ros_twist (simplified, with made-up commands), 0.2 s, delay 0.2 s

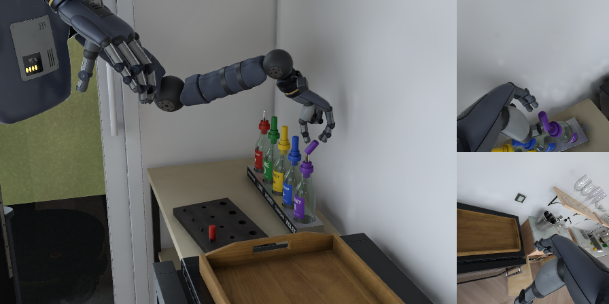R 456 -255 565, 0 0 -100, 100 0 0, 96, tips 15 -12 123, 21 106 124, 4 106 125, -13 107 122, -28 104 102. L 605 451 267, -1 0 -100, -76 -65 1, 28, tips 15 -25 124, 23 -69 125, 6 -68 125, -10 -40 66, -22 -39 59. Base. Camera 939 -1048 819, -33 87 -36, 93 36 0

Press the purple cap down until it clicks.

right_twist: {linear: {x: 0.000, y: 0.000, z: 0.000}, angular: {x: 0.00, y: 0.00, z: 0.00}}
right_gripper: {position: 0.096}
right_thumb: {thumb_x: 0.000, thumb_y: 0.000, thumb_z: 0.000}
right_index: {index_x: 0.000, index_y: 0.000, index_z: 0.000}
right_middle: {middle_x: 0.000, middle_y: 0.000, middle_z: 0.000}
right_ring: {ring_x: 0.000, ring_y: 0.000, ring_z: 0.000}
right_little: {little_x: 0.000, little_y: 0.000, little_z: 0.000}
left_twist: {linear: {x: 0.010, y: 0.010, z: -0.030}, angular: {x: 0.00, y: 0.00, z: 0.00}}
left_gripper: {position: 0.028}
left_thumb: {thumb_x: 0.000, thumb_y: 0.000, thumb_z: 0.000}
left_index: {index_x: 0.000, index_y: 0.000, index_z: 0.000}
left_middle: {middle_x: 0.000, middle_y: 0.000, middle_z: 0.000}
left_ring: {ring_x: 0.000, ring_y: 0.000, ring_z: 0.000}
left_little: {little_x: 0.000, little_y: 0.000, little_z: 0.000}
cmd_vel: {linear: {x: 0.000, y: 0.000}, angular: {z: 0.00}}
